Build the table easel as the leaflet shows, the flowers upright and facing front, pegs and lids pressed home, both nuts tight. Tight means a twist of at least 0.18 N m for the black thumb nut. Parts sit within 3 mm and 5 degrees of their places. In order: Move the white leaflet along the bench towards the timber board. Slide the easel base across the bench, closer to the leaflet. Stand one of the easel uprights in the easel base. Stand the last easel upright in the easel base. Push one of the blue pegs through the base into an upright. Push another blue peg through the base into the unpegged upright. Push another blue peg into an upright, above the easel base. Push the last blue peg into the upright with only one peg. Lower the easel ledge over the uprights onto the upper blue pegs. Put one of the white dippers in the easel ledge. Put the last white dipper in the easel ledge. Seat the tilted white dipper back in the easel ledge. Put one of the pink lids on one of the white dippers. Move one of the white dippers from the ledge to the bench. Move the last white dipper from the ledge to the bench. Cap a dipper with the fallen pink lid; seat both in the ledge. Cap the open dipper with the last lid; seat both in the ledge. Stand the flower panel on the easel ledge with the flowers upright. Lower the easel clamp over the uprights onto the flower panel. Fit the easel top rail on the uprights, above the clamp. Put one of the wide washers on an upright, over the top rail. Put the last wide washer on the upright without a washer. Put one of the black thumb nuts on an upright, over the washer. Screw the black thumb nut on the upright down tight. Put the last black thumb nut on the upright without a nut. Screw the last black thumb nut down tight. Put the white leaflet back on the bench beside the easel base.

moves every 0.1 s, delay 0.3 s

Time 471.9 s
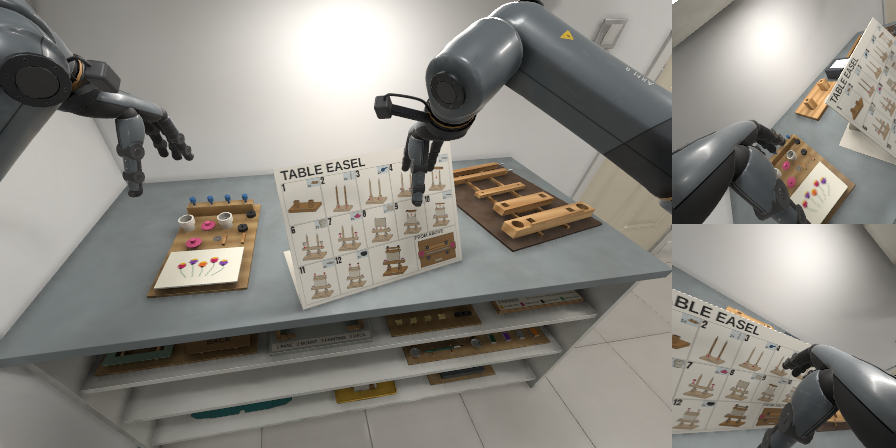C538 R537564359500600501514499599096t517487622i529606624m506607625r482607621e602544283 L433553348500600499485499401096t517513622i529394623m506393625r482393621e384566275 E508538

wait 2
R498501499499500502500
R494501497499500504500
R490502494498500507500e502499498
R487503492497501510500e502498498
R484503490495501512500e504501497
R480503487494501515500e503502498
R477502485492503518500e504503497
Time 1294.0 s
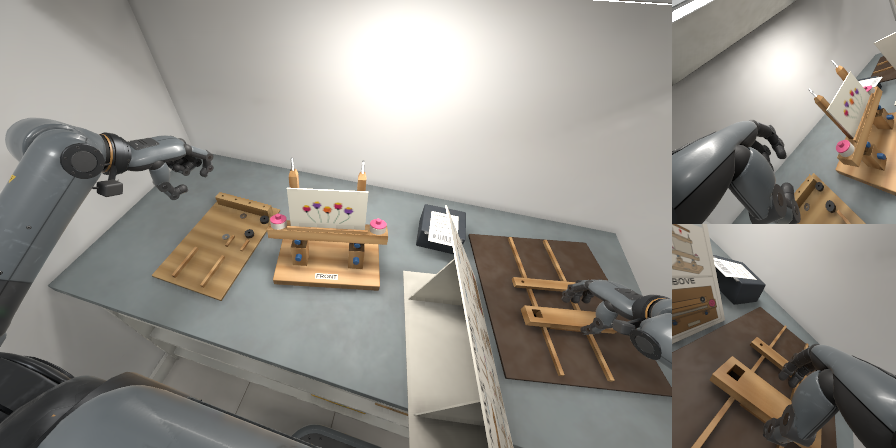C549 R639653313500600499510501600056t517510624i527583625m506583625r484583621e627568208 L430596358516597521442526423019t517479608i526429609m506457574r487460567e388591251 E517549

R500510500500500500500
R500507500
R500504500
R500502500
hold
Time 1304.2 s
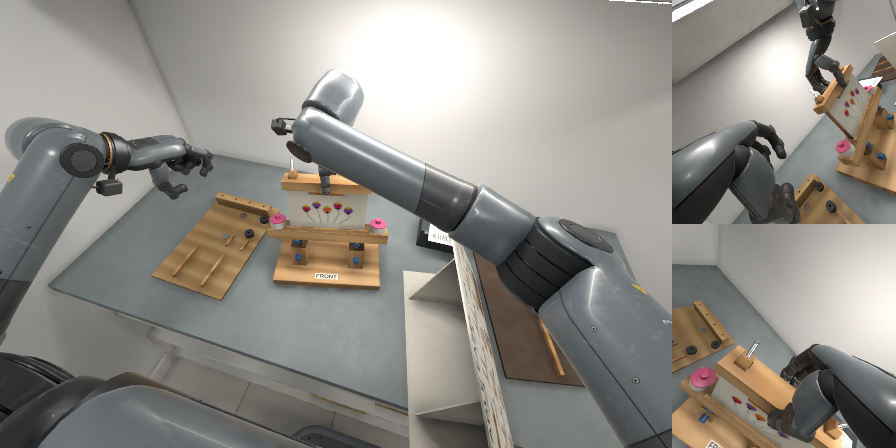C549 R497602367497598481505519598033t517521624i526571625m506571624r485571621e563568290 L430596358516597521442526423019t517479608i526429609m506457574r487460567e388591251 E517549

Rt500499500i500502500m500502500r500502500
Rt500500499i500502500m500503500r500503500
Rt500499499i500503500m500503500r500503500
Rt500493499i501508500m500508500r499508500
Rt500493500i501508500m500508500r499508500
Rt500496500i500504500m500505500r500505500
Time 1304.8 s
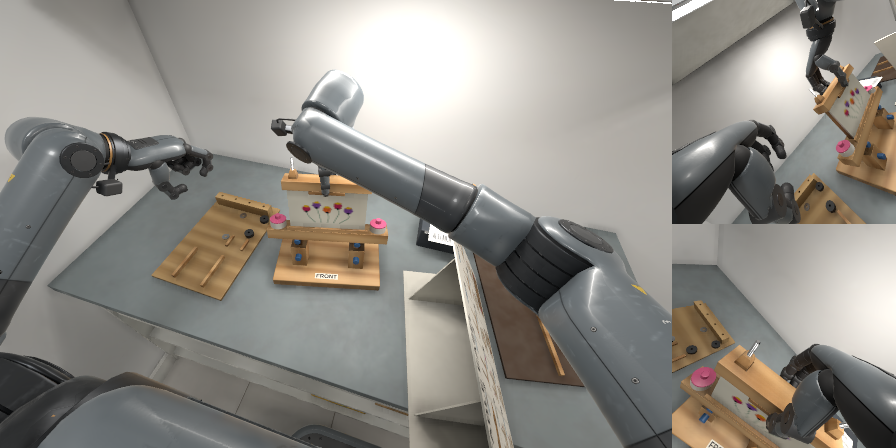C549 R497602367497598481505519598040t517518624i526573625m506574624r485573621e563568290 L430596358516597521442526423019t517479608i526429609m506457574r487460567e388591251 E517549

Ri500501500m500501500
Rt500501500
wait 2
R501498500
R501495500
R501488501
R502480503501500499500t500503500i500497500m500497500r500497500
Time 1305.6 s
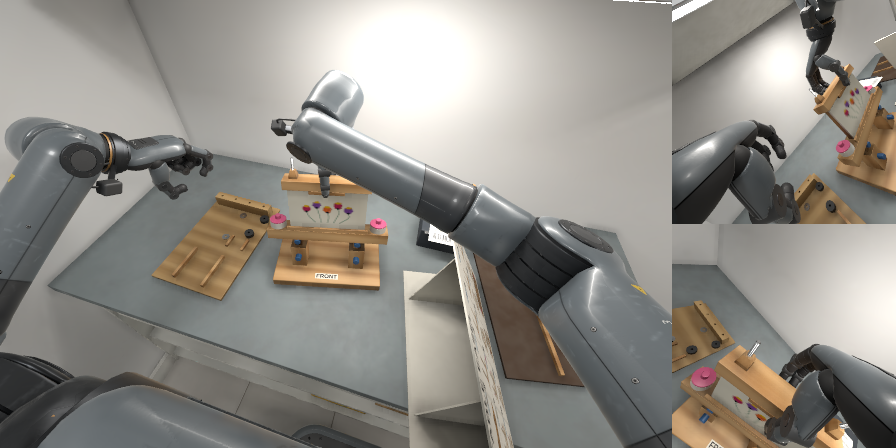C549 R497602367497598481505519598052t517512623i527580625m506581624r484580621e563568290 L430596358516597521442526423019t517479608i526429609m506457574r487460567e388591251 E517549

R508470502503499499500t500505500i500495500m500495500r500495500e506485504
R515463501504499499500m500495500e516482502
R527463497505499499500t500505500m500499500e527482500
R538467492505500498500t501516498i499491498m500496499
R548478487504500499500t500501500i500498499m500499500
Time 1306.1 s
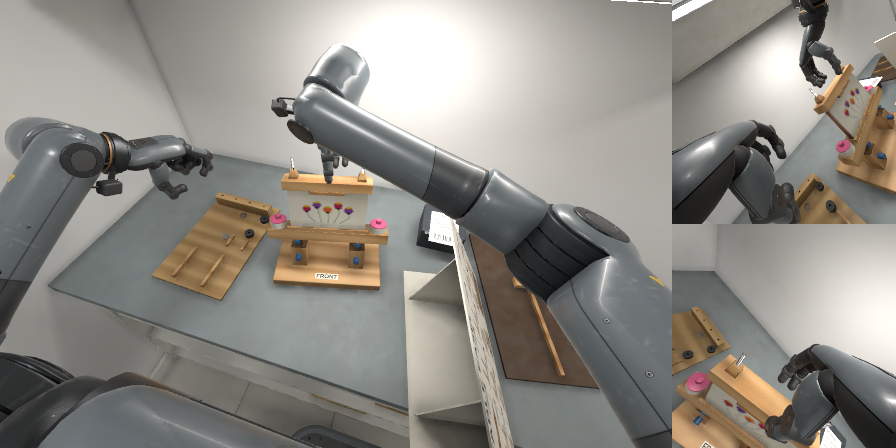C549 R500591368498599484504516599045t517516623i526577625m506577624r485577621e564564291 L430596358516597521442526423019t517479608i526429609m506457574r487460567e389591251 E517549

R554490484503500500500t500509499i500494499m500496500
R556500483502500500500t499493501i500504501m500501501
R557507483501500500500
R557511482e543513469
R557514482500501500500e541512465
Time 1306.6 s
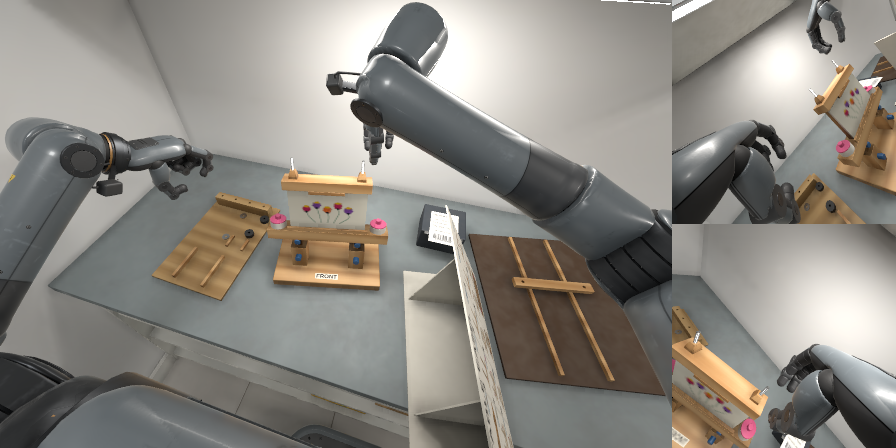C549 R523579362500600493504507600031t517525623i526570624m506573624r485576621e584561286 L430596358516596521442526423019t517479608i526429609m506457574r487460567e388591251 E517549

R556516483e537511463
R555518484500501501500e533510461
R555519485
R555521486499502501500
R554523487
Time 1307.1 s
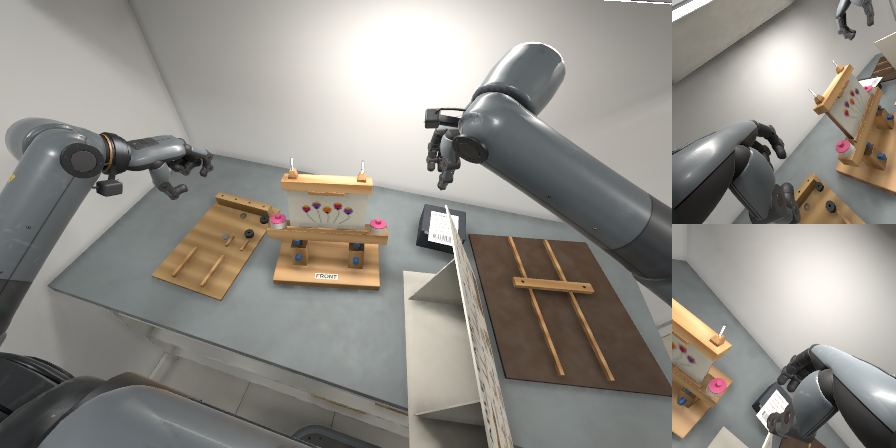C549 R554586352499600494505506600040t516519623i526575625m506575625r485576621e607569268 L430596358516596521442526423019t517479608i526429609m506457574r487460567e388591251 E517549

R553525488500501501500
R552528490500501501500
R550530492
R549533494500502500500
R547537495501502500500
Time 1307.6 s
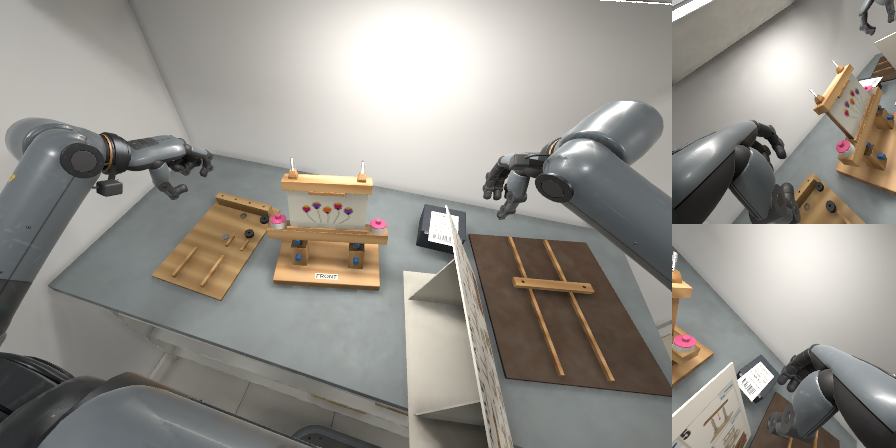C549 R584599345497600494507506600040t516519623i526575625m506575625r485576621e620573246 L430596358516596521442526423019t517479608i526429609m506457574r487460567e388591251 E517549

R545540494e504503479
R543542494502500499500
R542542494
R541543493502501499500
R540543493502501499500
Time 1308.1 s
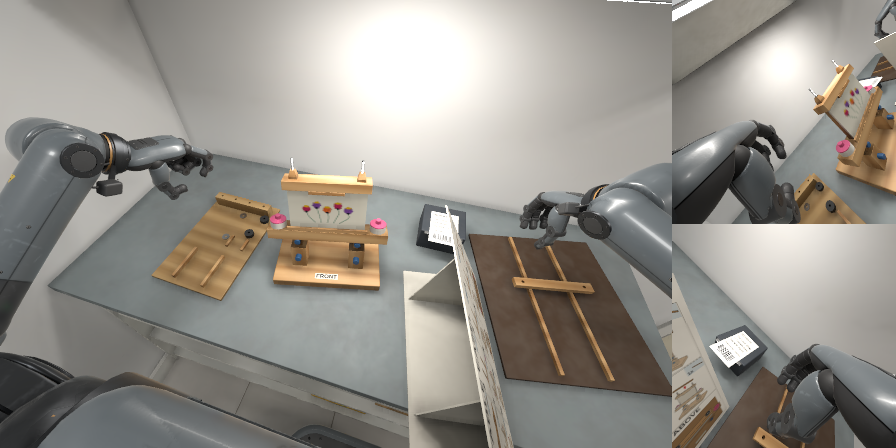C549 R610619342496600495509505599040t516519623i526575625m506575625r485576621e624575231 L430596358516597521442526423019t517479608i526429609m506457574r487460567e388591251 E517549

R539543493502500498500
R535539493502500498500
R530534493502500499500
R521524495
R513514498
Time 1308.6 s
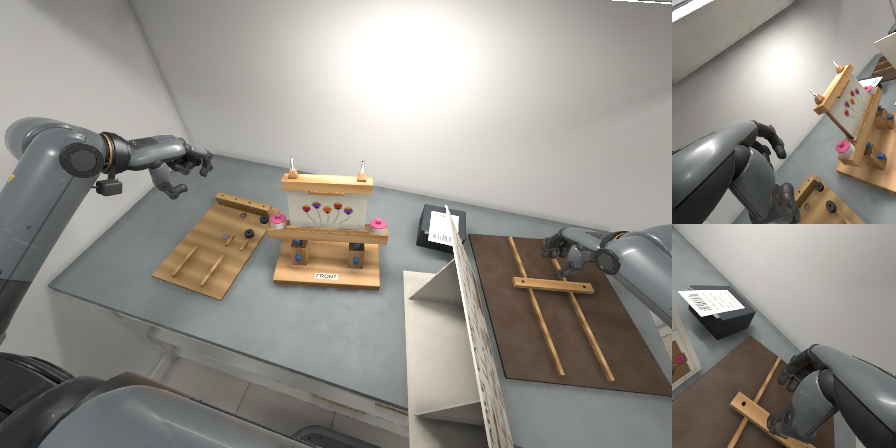C549 R633642338498600498509502600040t516519623i526575625m506575625r485576621e623580226 L430596358516597521442526423019t517479608i526429609m506457574r487460567e388591251 E517549

R505505500
R501501500
hold
hold
R500502500500500499500
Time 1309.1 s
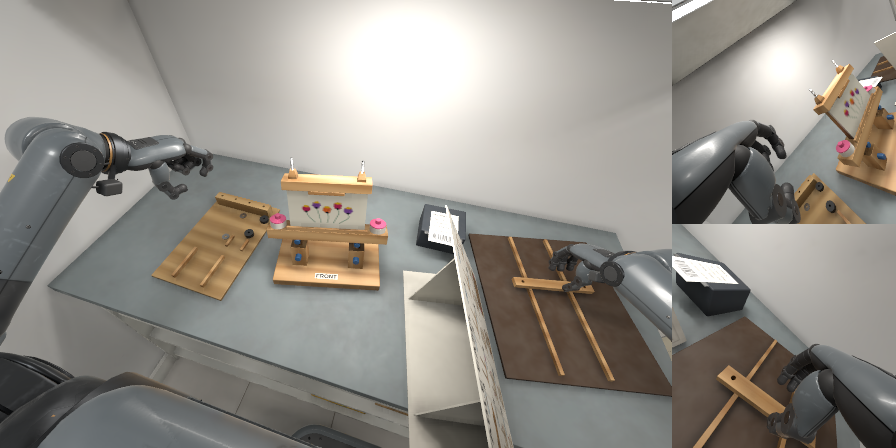C549 R641652336499600500509501600040t516519623i526575625m506575625r485576621e621583227 L430596358516597521442526423019t517479608i526429609m506457574r487460567e388591251 E517549

R499505500
R499510500
R500513500500501499500
R500514501
R499515500
R500512500
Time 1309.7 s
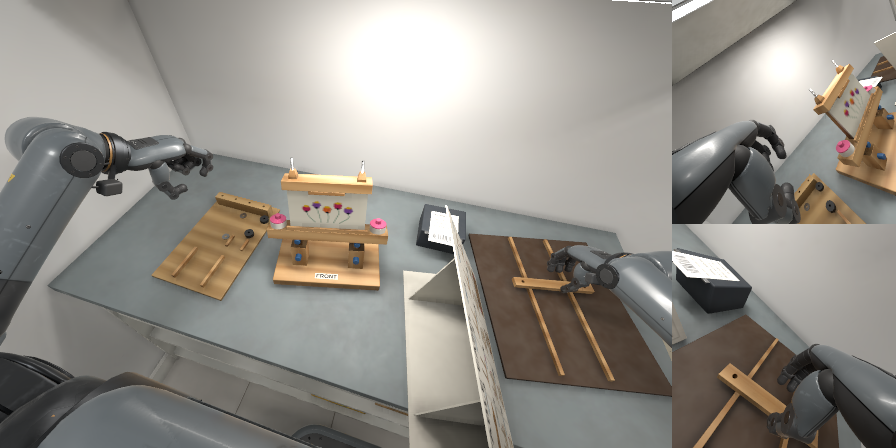C549 R641654336500600499509501600040t516519623i526575625m506575625r485576621e621584228 L430596358516597521442526423019t517479608i526429609m506457574r487460567e388591251 E517549

R500510500
R500506500
R500504500
hold
hold
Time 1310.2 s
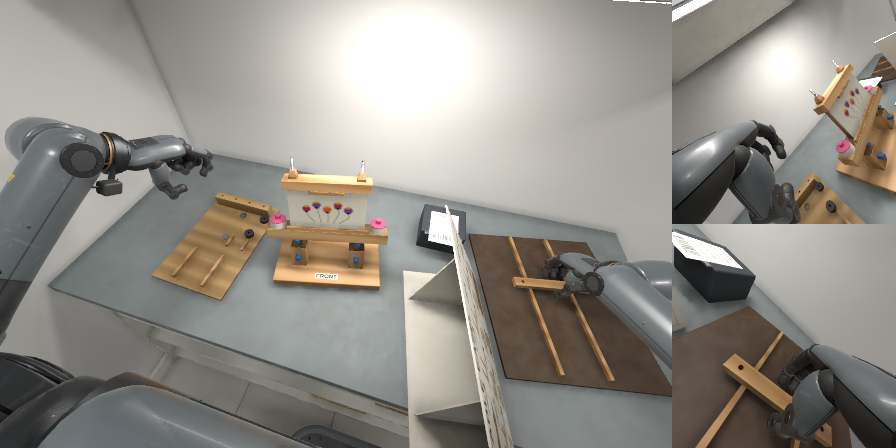C549 R641661336501600499510500599040t516519623i526575625m506575625r485576621e618587229 L430596358516597521442526423019t517479608i526429609m506457574r487460567e388591251 E517549

hold
Rt500505500i500495500m500494500r500495500
hold
Rt500505500i500495500m500494500r500495500
Rt500504500i500495500m500494500r500495500
Rt500504500i500495500m500494500r500495500
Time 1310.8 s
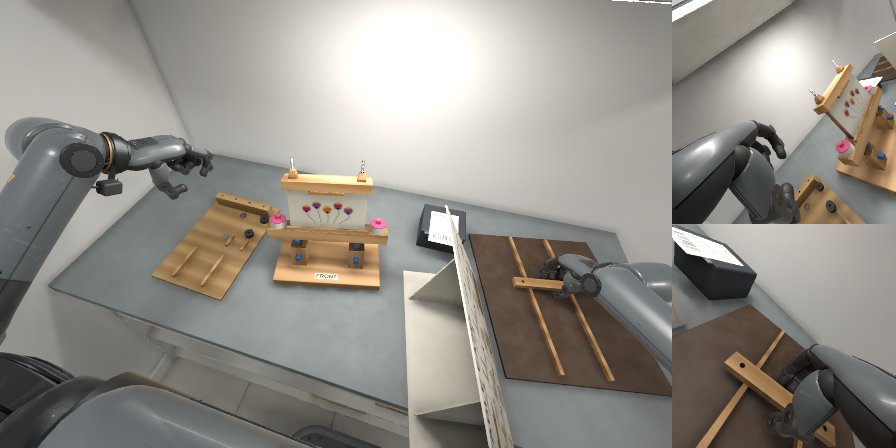C549 R641662336501600500510500599035t516521623i526572625m506572625r485573621e618588230 L430596358516597521442526423019t517479608i526429609m506457574r487460567e388591251 E517549

Rt500504500i500495500m500494500r500495500
Rt500504500i500495500m500494500r500495500
Rt500499500i500495500m500499499r500495500
Rt501508498i500496498m500496498r501494500
Rt503527491i499487495m500492496r501494500
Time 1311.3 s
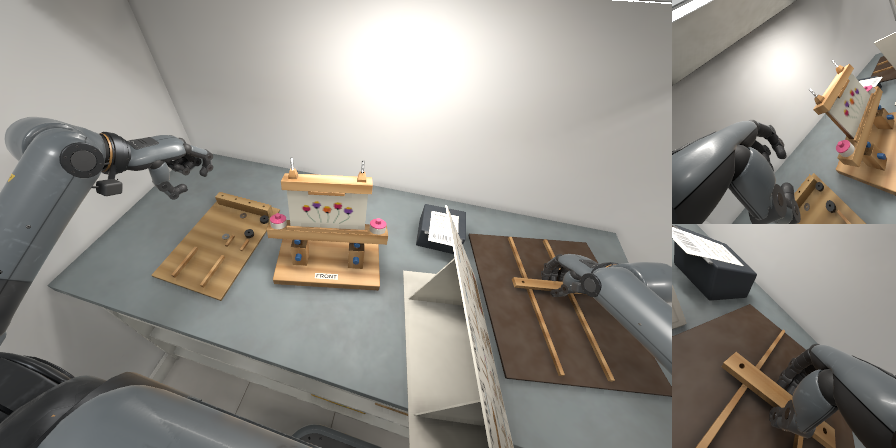C549 R641662336501600500510500599022t517526624i525565625m506564625r486566621e618588230 L430596358516597521442526423019t517479608i526429609m506457574r487460567e388591251 E517549

Rt506543480i498479491m500487495r500494498
Rt506546476i498475489m500486494r501492497
Ri498474488m500485494
hold
hold
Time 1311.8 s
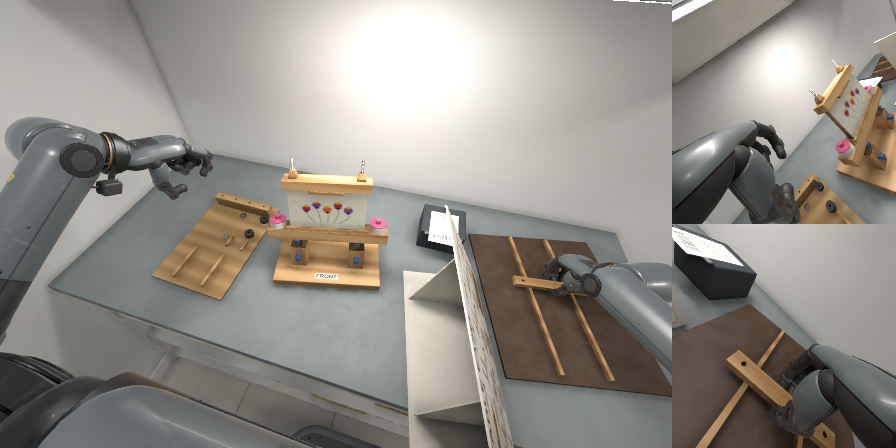C549 R641662336501600500510500599018t517528623i525563624m506562624r486561621e618588230 L430596358516597521442526423019t517479608i526429609m506457574r487460567e388591251 E517549

Rm500485493
hold
R500499500
R500497500
R499491500
R497484501
R491476506501500500500
R483470511502500499500
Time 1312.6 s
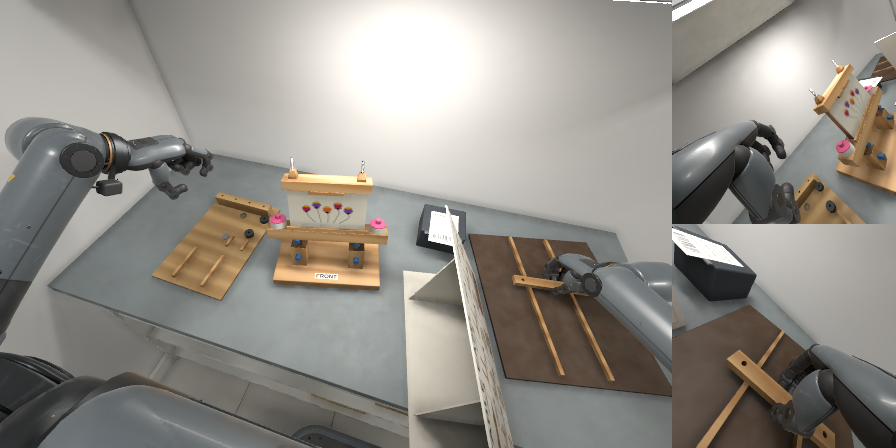C549 R641661336501600499510500599017t517529623i525563624m506562625r486561621e618588230 L430596358516597521442526423019t517479608i526429609m506457574r487460567e388591251 E517549

R475465516502499499500
R467461521502498499500e503491507
R462460522503498499500
R459461521503499499500
R457461520503499500500
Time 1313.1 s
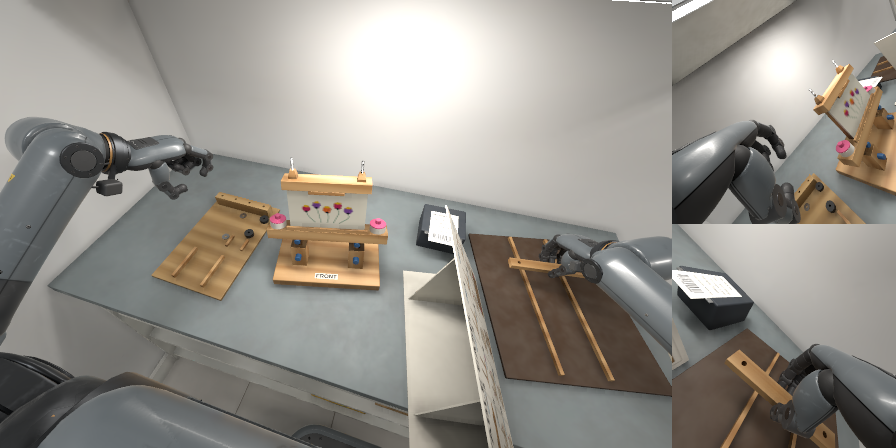C549 R632646342502600502509497600017t517529623i525563624m506562625r486561621e620585228 L430596358516597521442526423019t517479608i526429609m506457574r487460567e388591252 E517549

R457460518503499500500
R456461515503500499500
R454462513503500499500
R454463510502500500500
R452463508502500500500
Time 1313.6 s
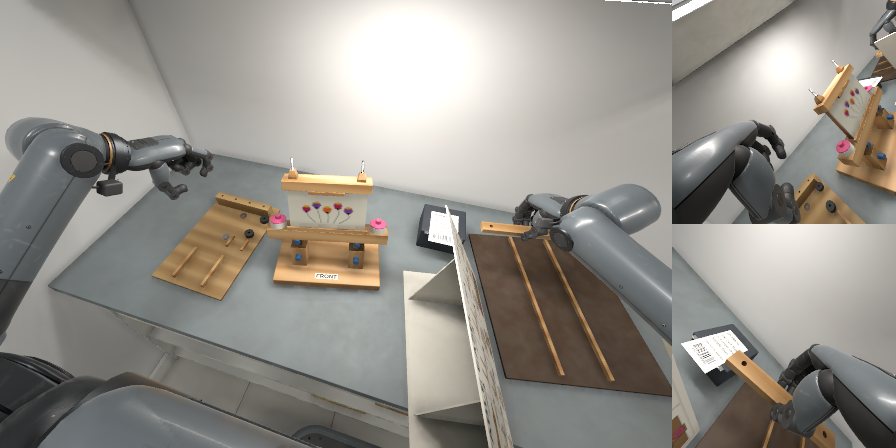C549 R609624353504600508507492599017t517529623i525563624m506562625r486561621e620583235 L430596358516597521442526423019t517479608i526429609m506457574r487460567e388591251 E517549

R451464507503501500500
R451465505
R450466504502501501500e488495527
R449467504502502501500e485493530
R448469504501502501500
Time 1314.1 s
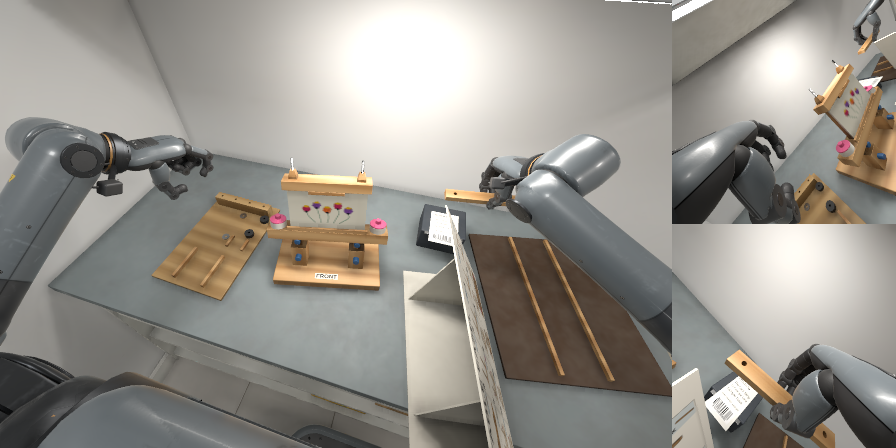C549 R583604359504599513509486599017t517529623i525563624m506562625r486561621e615583246 L430596358516597521442526423019t517479608i526429609m506457574r487460567e388591251 E517549

R447470504501502501500
R447472505501502501500
R446474506500502501500r501491496
R445476508498501502500
R444478509497501502500e462481534
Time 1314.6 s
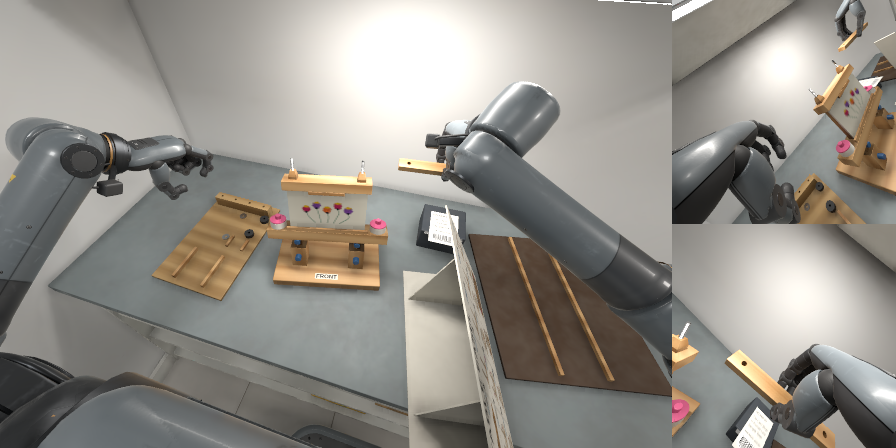C549 R554587361503599516513484598017t517529623i525563624m506562625r486561621e606580264 L430596358516597521442526423019t517479608i526429609m506457574r487460567e388591251 E517549

R443483511496500501500e458478532
R443489513494499501500e454478528
R444498513490497502500e452479523
R446508511486494502500e455474518
R454515508486493501500e464470513
